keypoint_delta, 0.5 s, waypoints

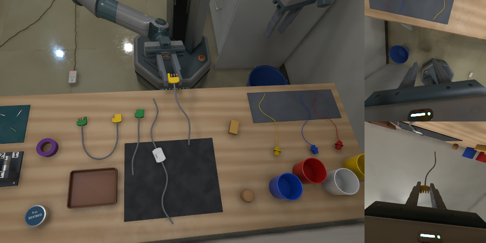R 14 554 349, 20 -25 -95, 98 8 19, 31. L 369 564 572, -1 100 2, -92 -1 -40, 50. Camera 1513, 7 93 37, 100 -8 0

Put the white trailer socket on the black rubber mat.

R517508480498496502479488496 L500500500499500500499500500
